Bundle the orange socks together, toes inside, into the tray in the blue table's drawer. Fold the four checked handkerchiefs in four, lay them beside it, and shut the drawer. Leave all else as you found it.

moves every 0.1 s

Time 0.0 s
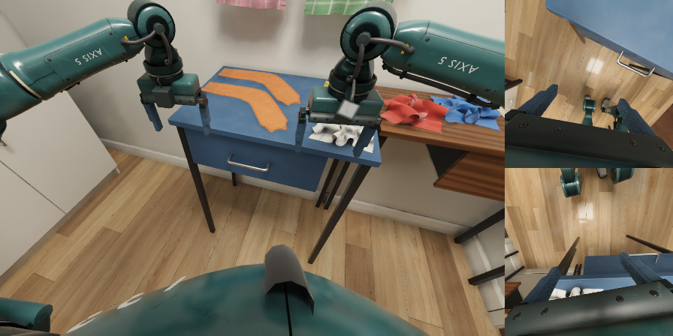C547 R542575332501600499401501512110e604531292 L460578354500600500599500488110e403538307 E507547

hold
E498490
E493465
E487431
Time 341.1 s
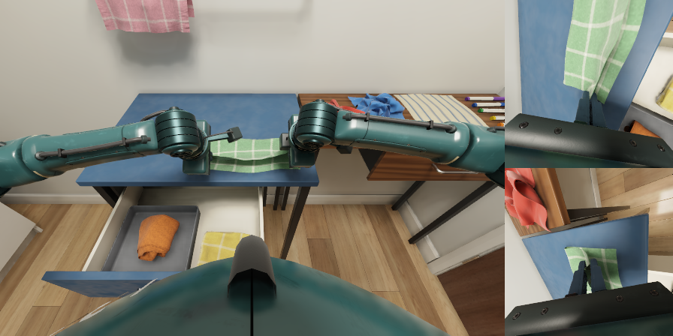C548 R529599354500583556500556417008e601552300 L472599348500582557500557418002e400556297 E500548

R500501497 L500500497
R500501494 L500501493
R500501492 L500501491
R500500489 L500500489
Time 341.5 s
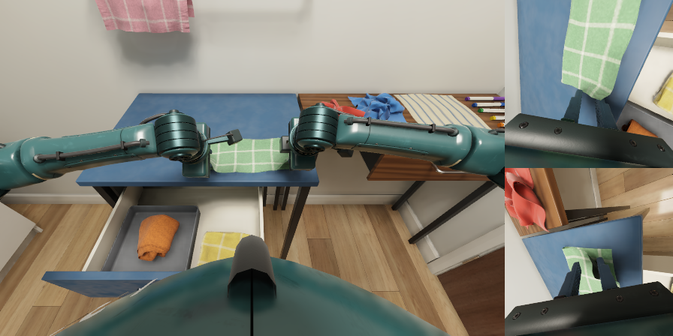C548 R529599351500582557500557418030e601552300 L472599346500582557500557418029e400556296 E500548

R501500487 L500499489
R501499486 L500499488
R501498486 L500498489
R501497487499500500500 L500497490499500500500
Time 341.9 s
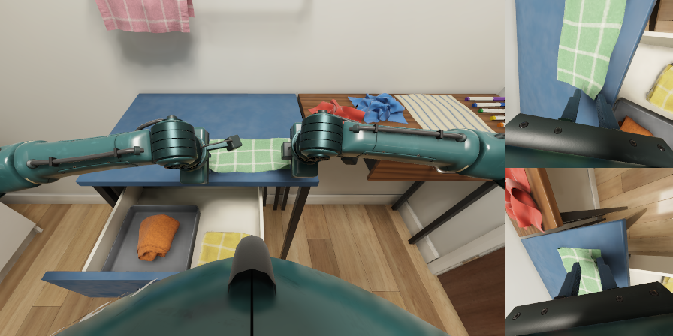C548 R529598346500582557500557418030e603553299 L472598341500582557500557418030e399556295 E500548

R501496489 L500495491498500500500
R502495491499500500500 L500494493
R503494493 L500494495498501501500
R505493495499500500500 L501493496497503502500
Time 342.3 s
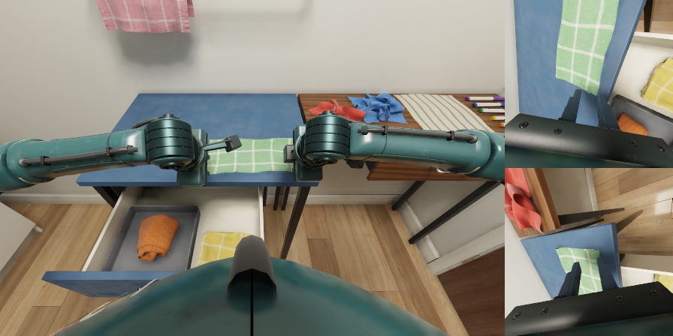C548 R530596342500583556500556417030e604552298 L472596338500583555500555417030e399555296 E500548

R506491496 L501491496497504503500
R507489496 L501489496497505503500
R508489496499500500500 L502489497496506503500
R508490498 L502490498496507504500
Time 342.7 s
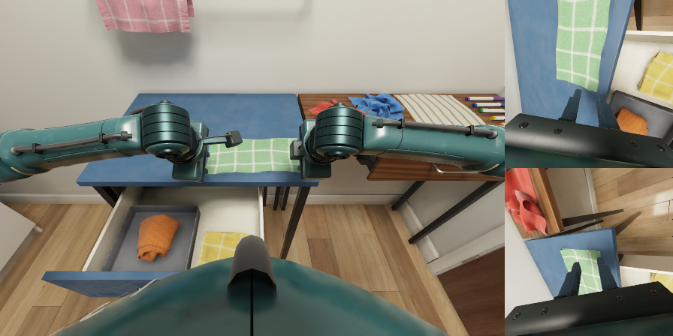C548 R533592340500583555500555417030e607550296 L473592336500586551492551414030e399552297 E500548

R508490499 L501490499496506504500
R506492499 L500493499497504503500
R504495500 L500495500498503501500
hold
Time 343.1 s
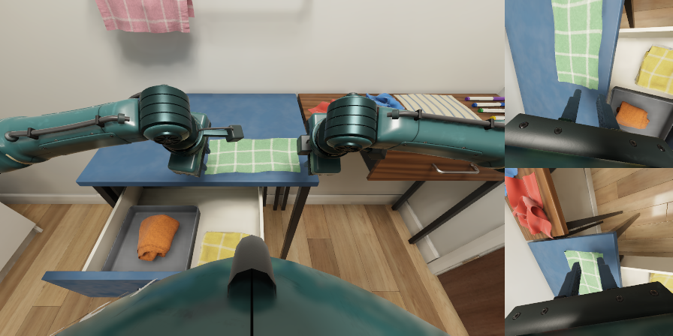C548 R536589340500584555500555416030e609548295 L473589336500588547483546413030e400550298 E500548

L500499500
R500500500
hold
R500500500500500500526 L500500501500500501526
R502498501 L502500501499502501500
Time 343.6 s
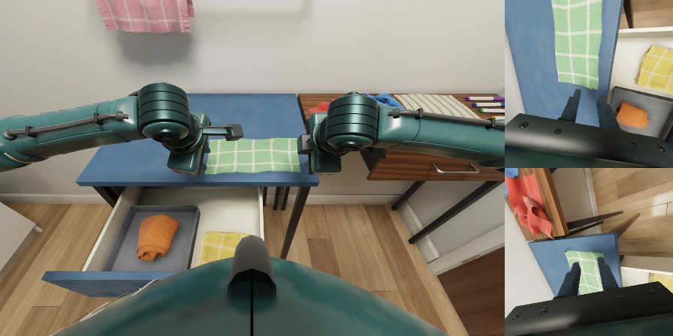C548 R536589340500584555500555416036e609548295 L473589336500588547483546413035e400550298 E500548

R504496502501500500500 L503499502498504502500
R506492503 L505498503497507504500
R508489505502500500500 L508498504496509505500
R511487507503500500500 L511498505495512506500
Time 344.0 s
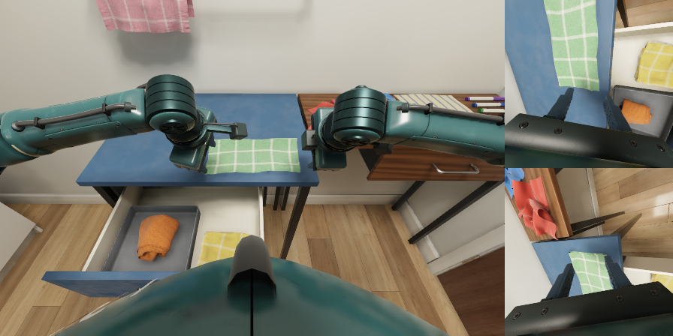C548 R538586341500583556500556417056e611546293 L475588337500590543473541413056e403548300 E500548

R512485508503500500500 L511499506493515507500
R513485508503500500500 L512499507493516507500
R512485509503500500500 L512499508493516506500
R512486509503500500500e507492493 L512499507494516505500
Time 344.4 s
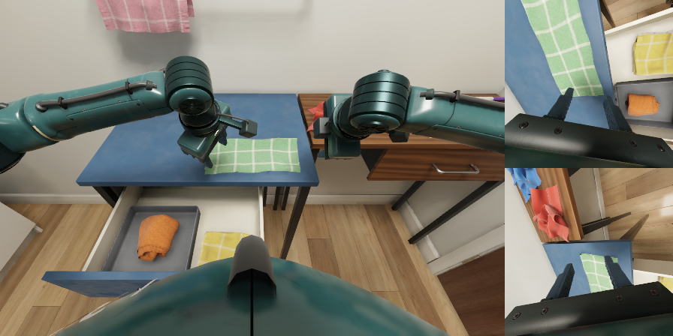C548 R543580344500580560500560420056e615544290 L480588340499594534451529418056e409546304 E500548

R512486509504500500500e508492492 L512499507494517505500
R512487508504501500500e508494492 L513500508494517505500
R511488508504500500500e506495493 L513501508494516505500
R511488509503500500500 L512501508494517504500
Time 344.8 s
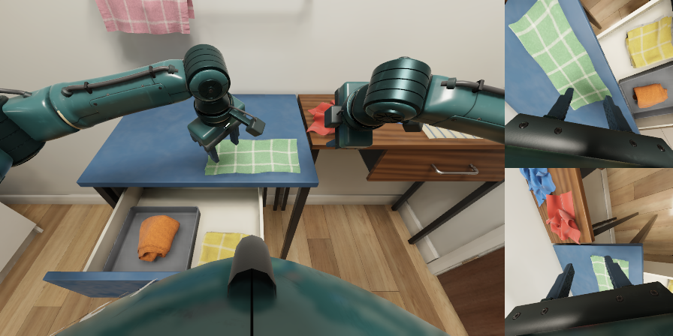C548 R548575348500577564500564423056e618542287 L485588343499597525431518430056e415544307 E500548

R511488510503500500500 L512501508494517504500
R510489510504500500500 L512502509495517503500
R510489509504500500500 L513505509495517503500
R510489509504500500500 L513507509495517503500
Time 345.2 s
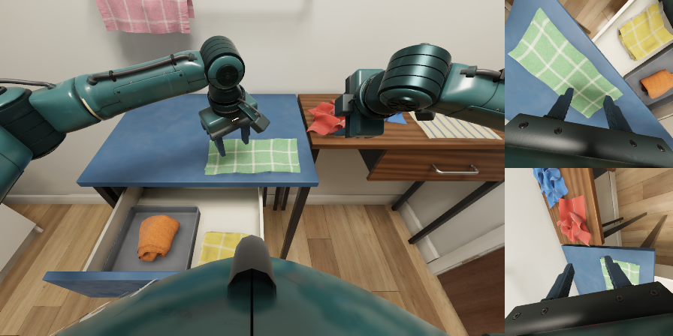C548 R552570352500573568500568427056e620540284 L491589347500599516415508448056e422543310 E500548

R510490510504500500500 L513507509495518503500
R510490510504500500500 L512508509495518502500
R510490510504500500500 L512509509495517502500
R510491510504500500500 L512510509495517501500
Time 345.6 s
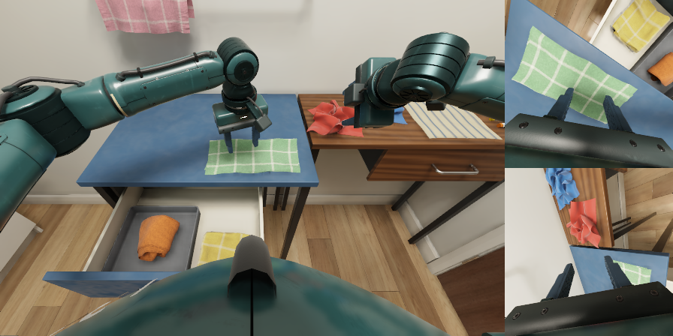C548 R557566356500569572500572431056e622540282 L496593351499600508404502471056e430544312 E500548

R509492510504500500500 L513511509495518501500
R507493509504500500500 L511510509496516501500
R506494507503500500500 L509509508497513501500
R505496505502500500500 L506507506498509500500
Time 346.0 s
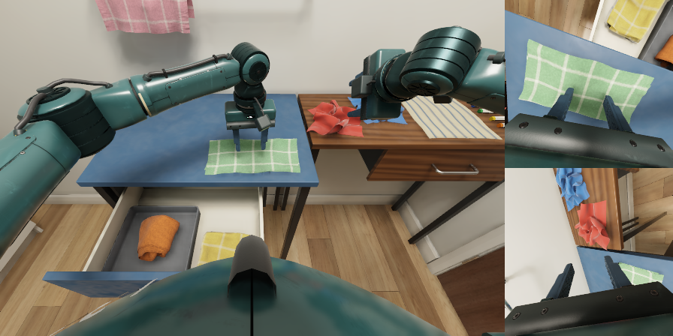C548 R560563360500566575500575434056e623539280 L500597354499600502400499494056e438545313 E500548

R503497504502500500500 L505505503499507500500
L502502502
hold
R500500500 L500500500
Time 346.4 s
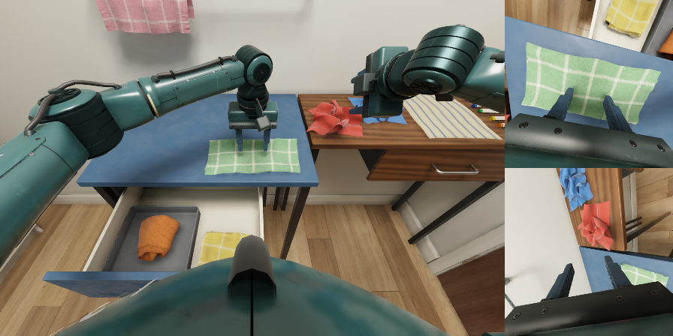C548 R561562361500564577500577436056e624540280 L502598355499600501400499500056e440546313 E500548

hold
hold
L500502500499500500500
L499505501
L499509501
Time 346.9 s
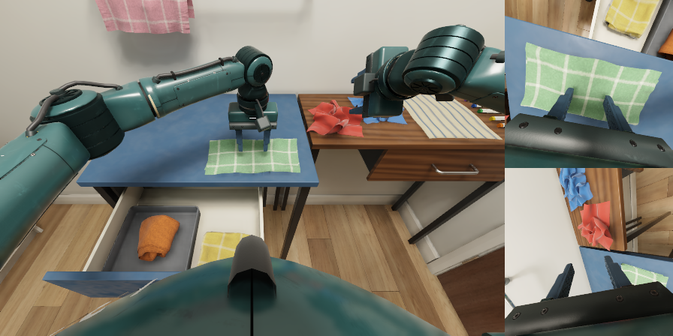C548 R561562361500564577500577436056e623540280 L502599355499600500400499500056e440546313 E500548

L499511501500500499500
L500510501
L500507501
hold
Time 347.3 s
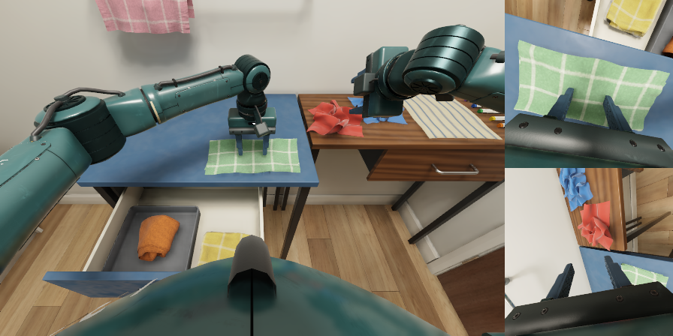C548 R561562361500564577500577436056e624539280 L501603356500600500400500500056e440548312 E500548

L500501500
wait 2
L500501500
L500503500
L500505500
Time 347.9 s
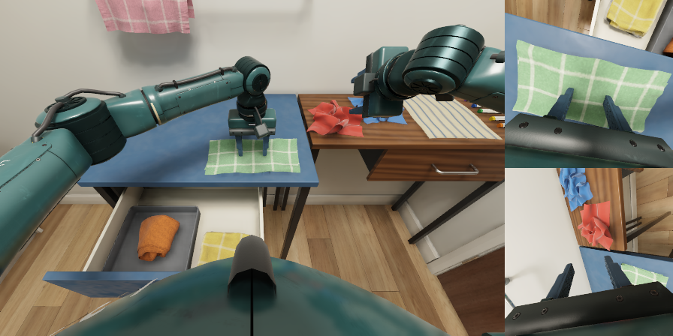C548 R561562361500564577500577436056e623539280 L501604356500600500400500500056e440549312 E500548

L500505500
L500505500
L500505500
L500506500
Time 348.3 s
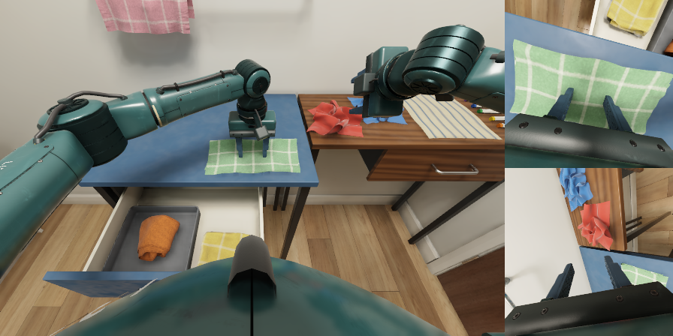C548 R561562361500564577500577436056e623540280 L501605356500600500400500500056e440549313 E500548

hold
hold
L500505500
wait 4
L500505500499500499490
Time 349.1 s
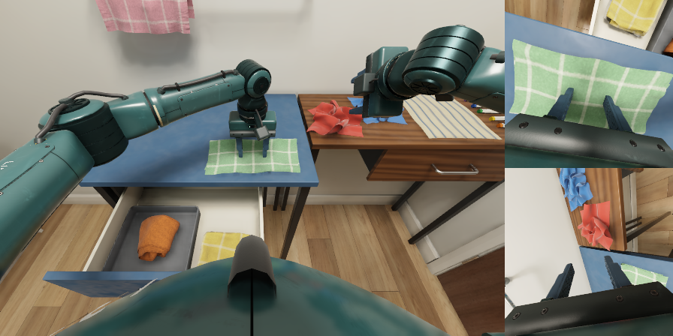C548 R561562361500564577500577436056e623540280 L501605356499600500400499500056e441549313 E500548

hold
hold
hold
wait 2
L501505499500500499500
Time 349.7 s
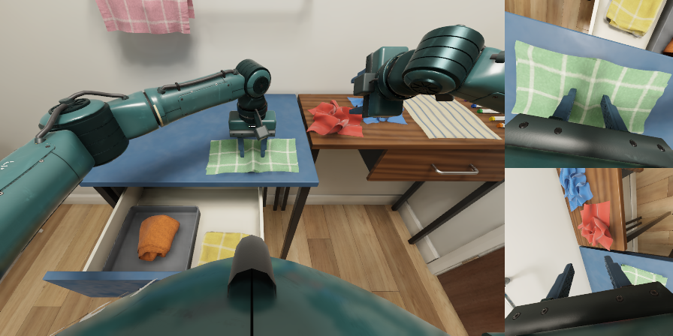C548 R561562361500564577500577436056e624540280 L501605356499600499400499500046e441549313 E500548

hold
hold
hold
L500505500500500499490
L500505500500500499490
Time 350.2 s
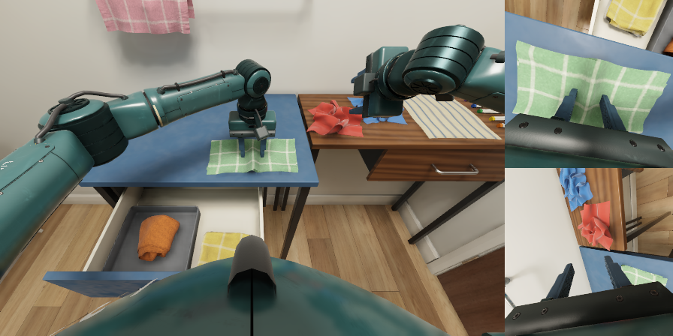C548 R561562361500564577500577436056e624540280 L501605356499600500400499500038e441549313 E500548

hold
L501505499
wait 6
L501505499499500499490
L501505499499500499490
L501505499499500499490
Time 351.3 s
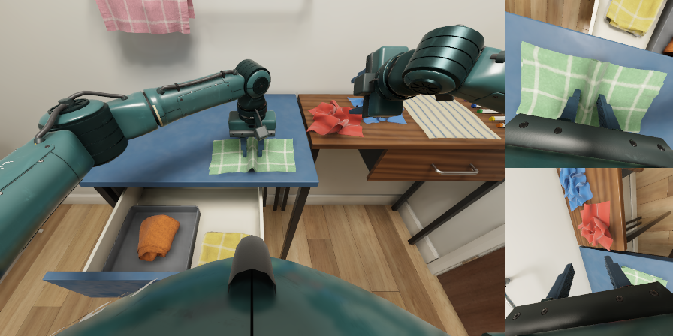C548 R561562361500564577500577436056e624540280 L501605356499600500400499500027e441549313 E500548

L501505500500500499490
L501505500500500499490
L500505500500500499491
L500505499500500499492
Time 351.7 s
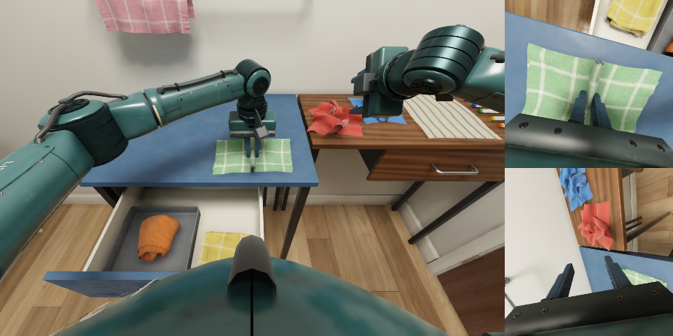C548 R561562361500564577500577436056e624540280 L501605356500600500400500500011e441549313 E500548

L500505499500500499495
L501505500499500500495
L501505500499500500495
L501505500500500500495
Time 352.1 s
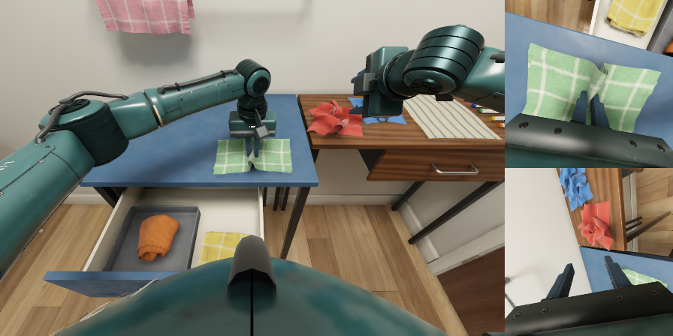C548 R561562361500564577500577436056e624540280 L501605356500600499400500500009e441549313 E500548

hold
hold
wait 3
L500500500
L499498500
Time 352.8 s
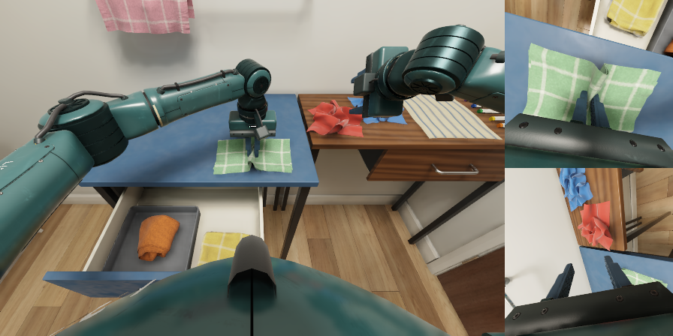C548 R561562361500564577500577436056e623539280 L502604356500600500400500500008e441549312 E500548

L499492500
L499486499499500499500
L500479499
L500475500
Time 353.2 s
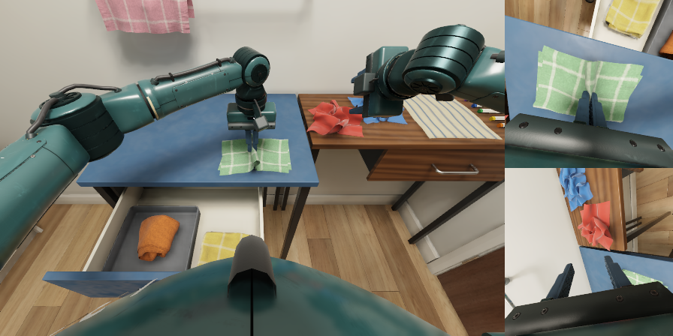C548 R561562361500564577500577436056e624539280 L501598355501600499400501500003e440547313 E500548

L500473500
L500473499
L500473497
L500474496
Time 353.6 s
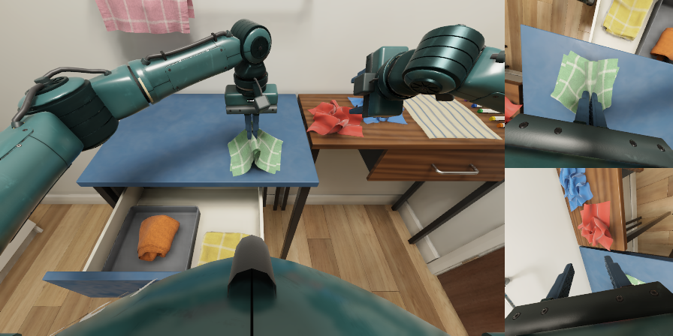C548 R561562361500564577500577436056e623539280 L501586355501600499400501500003e440542313 E500548

L500474496
L500475496
L501478495
L501482495
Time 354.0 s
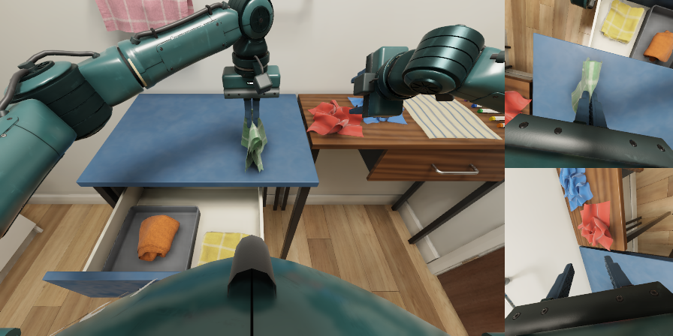C548 R561562361500564577500577436056e623539280 L501576353501600499400501500003e440537313 E500548

L501486496
L500490497e500493500
Le499493500
L500499500
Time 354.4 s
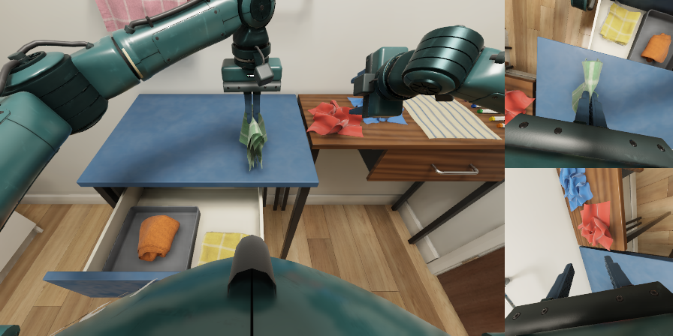C548 R561562361500564577500577436056e623540280 L502574352501600499400501500003e440535313 E500548

hold
hold
hold
hold
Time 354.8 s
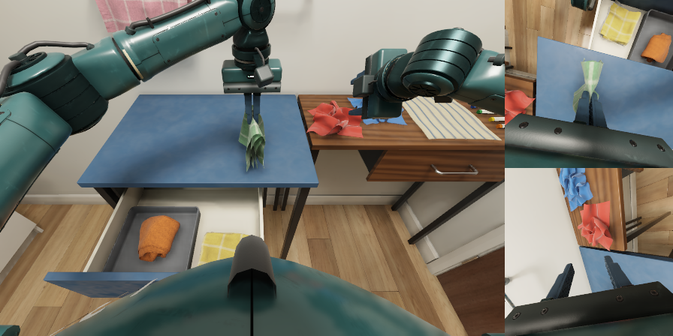C548 R561563361500564577500577436056e624540280 L502574352501600499400501500003e440535313 E500548

hold
hold
hold
hold
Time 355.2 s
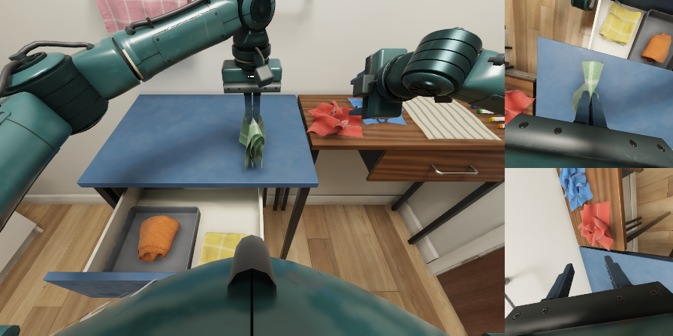C548 R561563361500564577500577436056e624540280 L502574352501600499400501500003e440535313 E500548

hold
hold
hold
hold
